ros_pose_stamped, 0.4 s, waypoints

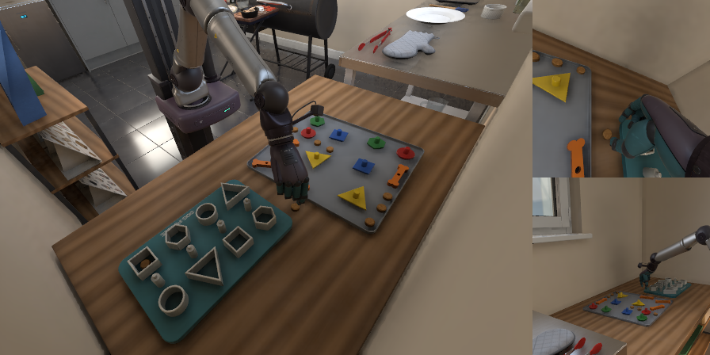R 703 -57 63, 0 0 -100, 92 -38 0, 18, tips 15 24 125, 15 71 125, 7 43 74, -10 40 66, -22 39 59. Base. Camera 1000 -356 564, -56 41 -72, 64 77 -7
pose: {position: {x: 0.7030, y: -0.0569, z: 0.0633}, orientation: {x: -0.831, y: -0.556, z: 0.002, w: 0.001}}
gripper: {position: 0.0182}
thumb: {thumb_x: 0.0153, thumb_y: 0.0239, thumb_z: 0.1248}
index: {index_x: 0.0151, index_y: 0.0710, index_z: 0.1250}
middle: {middle_x: 0.0065, middle_y: 0.0432, middle_z: 0.0745}
ring: {ring_x: -0.0099, ring_y: 0.0401, ring_z: 0.0663}
little: {little_x: -0.0217, little_y: 0.0389, little_z: 0.0592}
base: {forward: 0.0000, left: 0.0000, turn_left: 0.000}

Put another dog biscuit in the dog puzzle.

pose: {position: {x: 0.7027, y: -0.0571, z: 0.0144}, orientation: {x: -0.831, y: -0.556, z: 0.002, w: 0.000}}
gripper: {position: 0.0186}
thumb: {thumb_x: 0.0155, thumb_y: 0.0239, thumb_z: 0.1249}
index: {index_x: 0.0146, index_y: 0.0714, index_z: 0.1257}
middle: {middle_x: 0.0065, middle_y: 0.0432, middle_z: 0.0746}
ring: {ring_x: -0.0099, ring_y: 0.0402, ring_z: 0.0664}
little: {little_x: -0.0214, little_y: 0.0388, little_z: 0.0585}
base: {forward: -0.0001, left: -0.0001, turn_left: 0.000}
